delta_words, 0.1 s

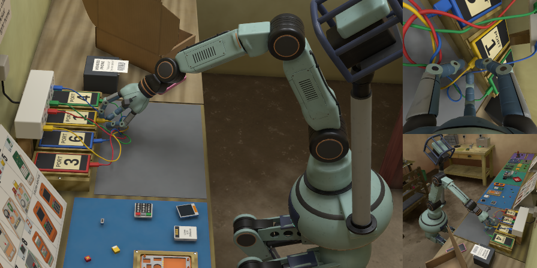R -175 1174 1575, -71 70 -7, -44 -35 83, 23, tips 0 -20 147, 17 10 147, -17 10 147. Base. Camera 1227, 6 61 79, 100 -9 0

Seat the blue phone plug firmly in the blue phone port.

R right 2 up 6 tipaway 0 open 3t500497500i502501500m497501500 B500500500
